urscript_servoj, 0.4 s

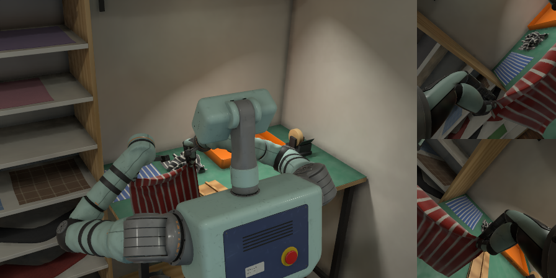R joints 73 41 -40 121 85 -134 118, 524 -87 248, 19 1 -98, 98 0 19, 0, tips 13 25 104, 16 36 103, 3 36 103. L joints 64 35 -28 123 85 -144 112, 524 112 248, 18 0 -98, -98 0 -18, 0, tips 13 -26 104, 18 -37 104, 4 -37 104. Torso joints 197. Base. Camera -705 539 1013, 78 -44 -44, -48 -87 2
servoj([1.2702, 0.7148, -0.7041, 2.1147, 1.4836, -2.3466, 2.0619]) # right
rq_move(255) # right
set_thumb([0.013, 0.025, 0.104]) # right
set_index([0.016, 0.036, 0.103]) # right
set_middle([0.003, 0.036, 0.103]) # right
servoj([1.1107, 0.6088, -0.4885, 2.1439, 1.4800, -2.5200, 1.9606]) # left
rq_move(255) # left
set_thumb([0.013, -0.026, 0.104]) # left
set_index([0.018, -0.037, 0.104]) # left
set_middle([0.004, -0.037, 0.104]) # left
set_torso([0.197])
set_base([0.000, 0.000, 0.0000])

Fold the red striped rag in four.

servoj([1.3582, 0.8018, -0.8269, 2.3106, 1.7088, -2.4852, 2.3972]) # right
set_thumb([0.014, 0.039, 0.100]) # right
set_index([0.016, 0.029, 0.100]) # right
set_middle([0.004, 0.035, 0.102]) # right
servoj([1.2314, 0.8426, -0.6922, 2.3544, 1.6997, -2.4971, 2.2948]) # left
rq_move(254) # left
set_thumb([0.014, -0.041, 0.100]) # left
set_index([0.017, -0.029, 0.100]) # left
set_middle([0.004, -0.035, 0.103]) # left
set_torso([0.196])
set_base([0.000, 0.000, -0.0001])
